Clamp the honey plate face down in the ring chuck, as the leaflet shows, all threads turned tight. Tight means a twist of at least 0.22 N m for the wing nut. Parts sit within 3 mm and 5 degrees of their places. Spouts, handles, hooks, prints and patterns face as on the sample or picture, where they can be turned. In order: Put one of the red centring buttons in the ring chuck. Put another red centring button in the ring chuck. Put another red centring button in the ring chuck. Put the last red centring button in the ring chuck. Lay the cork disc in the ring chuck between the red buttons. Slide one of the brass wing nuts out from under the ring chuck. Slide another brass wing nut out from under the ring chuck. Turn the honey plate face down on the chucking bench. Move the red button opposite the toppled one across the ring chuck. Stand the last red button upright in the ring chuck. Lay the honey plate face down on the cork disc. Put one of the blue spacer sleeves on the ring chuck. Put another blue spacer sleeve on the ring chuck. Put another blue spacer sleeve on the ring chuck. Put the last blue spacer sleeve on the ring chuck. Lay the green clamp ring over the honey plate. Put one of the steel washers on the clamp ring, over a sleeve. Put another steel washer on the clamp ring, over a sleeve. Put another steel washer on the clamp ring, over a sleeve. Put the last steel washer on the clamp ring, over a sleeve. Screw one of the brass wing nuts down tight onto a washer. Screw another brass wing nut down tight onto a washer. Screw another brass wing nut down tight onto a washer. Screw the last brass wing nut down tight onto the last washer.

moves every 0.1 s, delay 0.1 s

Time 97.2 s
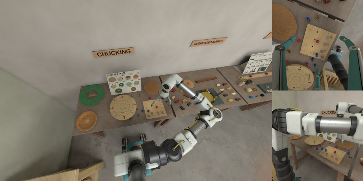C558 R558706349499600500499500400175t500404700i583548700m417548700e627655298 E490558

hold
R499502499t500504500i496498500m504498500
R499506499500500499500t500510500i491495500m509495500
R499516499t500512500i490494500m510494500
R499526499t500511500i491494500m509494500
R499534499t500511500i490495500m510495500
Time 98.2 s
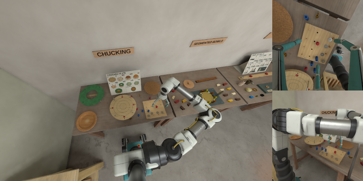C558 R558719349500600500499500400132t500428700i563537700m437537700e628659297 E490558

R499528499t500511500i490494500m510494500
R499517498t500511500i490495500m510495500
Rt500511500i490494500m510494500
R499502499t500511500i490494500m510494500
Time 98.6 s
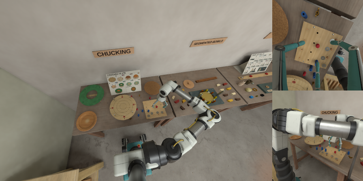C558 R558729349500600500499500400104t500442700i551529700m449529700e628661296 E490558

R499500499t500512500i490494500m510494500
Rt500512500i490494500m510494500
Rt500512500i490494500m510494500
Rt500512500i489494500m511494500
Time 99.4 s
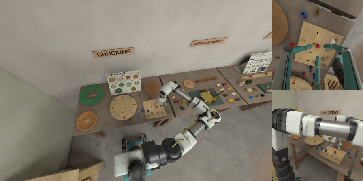C558 R558730349500600500499500400045t500472700i525515700m475515700e628661295 E490558

Rt500503499i497498499m503498499
Rt500511497i487493496m513493496
Rt500493503i507504503m493504503
Rt500495502
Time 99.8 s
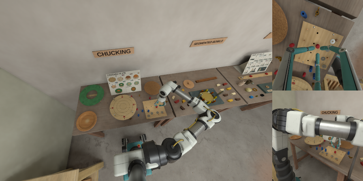C558 R558730349500600500499500400023t500481698i515509697m485509697e628661295 E490558

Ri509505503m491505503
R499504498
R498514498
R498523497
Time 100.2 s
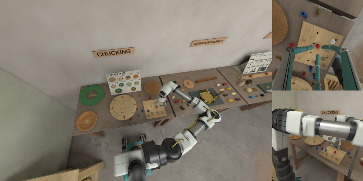C558 R558730349500600500499500400035t500476700i521512700m479512700e628661295 E490558

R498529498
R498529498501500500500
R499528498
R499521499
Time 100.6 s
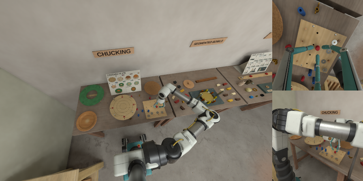C558 R558738349500600500499500400036t500476700i521512700m479512700e628664295 E490558

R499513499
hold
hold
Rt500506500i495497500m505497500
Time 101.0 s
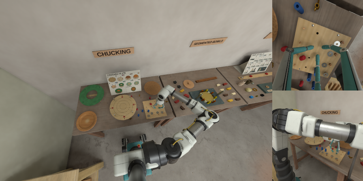C558 R558744349500600500499500400036t500476700i521512700m479512700e628665295 E490558

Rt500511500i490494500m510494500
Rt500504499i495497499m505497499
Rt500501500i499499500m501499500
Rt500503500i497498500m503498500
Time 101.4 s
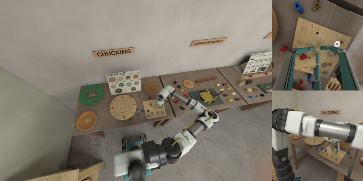C558 R558744349500600500499500400019t500485699i514508700m486508700e628665295 E490558

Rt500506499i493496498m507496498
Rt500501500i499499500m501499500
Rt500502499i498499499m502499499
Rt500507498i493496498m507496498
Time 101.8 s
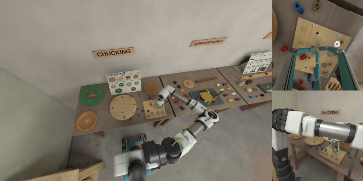C558 R558744349500600500499500400011t500487699i510505698m490505698e628665295 E490558

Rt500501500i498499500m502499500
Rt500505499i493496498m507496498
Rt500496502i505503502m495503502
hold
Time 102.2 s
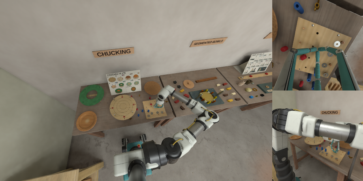C558 R558744349500600500499500400005t500490698i507504698m493504698e628665295 E490558

hold
R499492499t500494501i506504501m494504501
R498485499t500489500i509506500m491506500
R492477503501499502500t500489500i509505500m491505500
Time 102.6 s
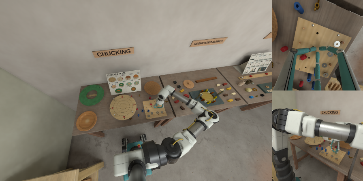C558 R558744349500600500499500400014t500487700i512507699m488507699e628665295 E490558

R485473507503499505500
R478474511504498507500t500498500
R474478513505498508500e498496504
R476483512504498508500e498496504
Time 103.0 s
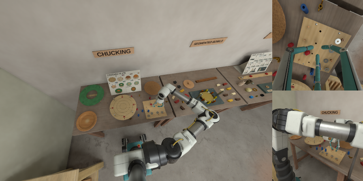C558 R554737351496600503500503400034t500476700i520512699m480512699e628664296 E490558

R480488510503499507500
R487492506
hold
R497497500501500501500
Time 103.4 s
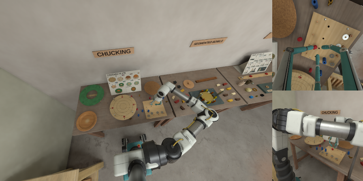C558 R547733355489599506501506400035t500476700i520512699m480512699e627663298 E490558

hold
hold
hold
hold
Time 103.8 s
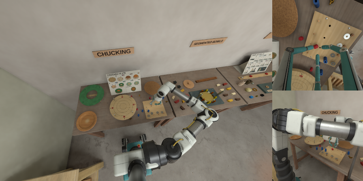C558 R547732355488599507501507400035t500476700i520512699m480512699e627663298 E490558

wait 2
R498508499500501500500
R497516500500502500500
R496523500
R496524500
R496524501500501499500
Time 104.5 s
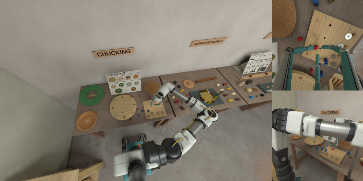C558 R546736355488599507500507400035t500476700i520512699m480512699e627664298 E490558

R496522500
R496521501
R497518500
R498513499
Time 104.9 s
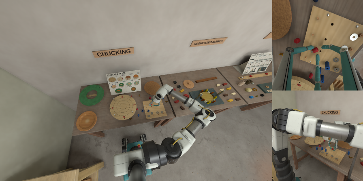C558 R545744356489599507499507400035t500476700i520512699m480512699e625667299 E490558

hold
hold
Rt500503500i499500501m502499500
Rt500505500i497499501m504498500
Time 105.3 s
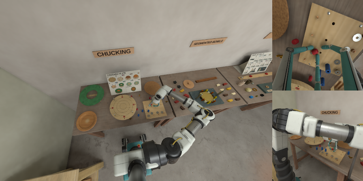C558 R545747356489599507499507400034t500476700i520511699m480512699e625668300 E490558

Rt500505500
Rt500505500i497498501m504498500
Rt500504500i502501501m504498500
Rt500504499i496497499m505497499
